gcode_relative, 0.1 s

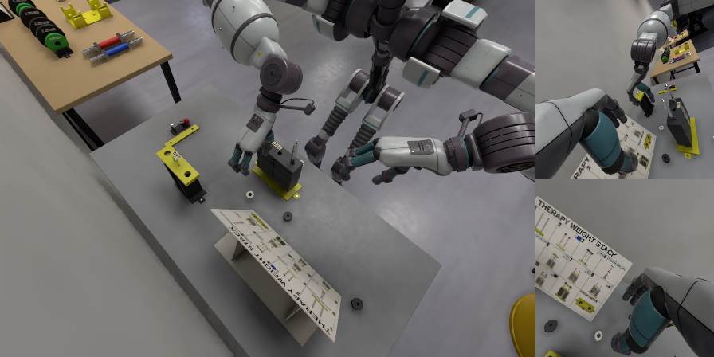R 697 -4 267, -1 -1 -100, 100 1 -1, 72, tips 21 12 153, 30 104 155, 6 105 155. L 596 266 386, 18 -24 -95, -58 76 -30, 66, tips 22 -15 153, 30 -101 154, 5 -102 155. Base. Camera 983 300 881, -38 -33 -87, -70 72 3

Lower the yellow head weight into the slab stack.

T1 G91 G1 X24.7 Y-12.4 Z-0.2 A0.0 B0.0 C0.0 S72.8
